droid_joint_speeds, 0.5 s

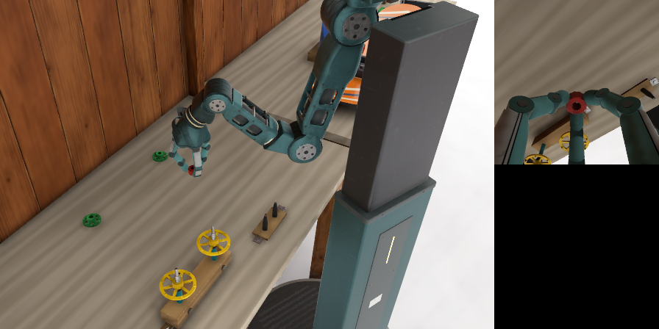R joints -64 7 126 -12 -94 -168, 260 311 995, 1 0 -100, -69 -72 -1, 22, tips 0 -19 152, 16 9 152, -17 10 152. Torso joints 771. Base. Camera -664 793 1855, 63 -45 -63, -57 -82 1

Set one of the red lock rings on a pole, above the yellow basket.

[-0.71, 0.26, -0.34, -0.06, 0.06, 0.08, 0.95, 0.000, 0.000, 0.000, 0.000, 0.000, 0.000, 0.000, 0.000, 0.000, 0.000, 0.000, 0.000, 0.000]
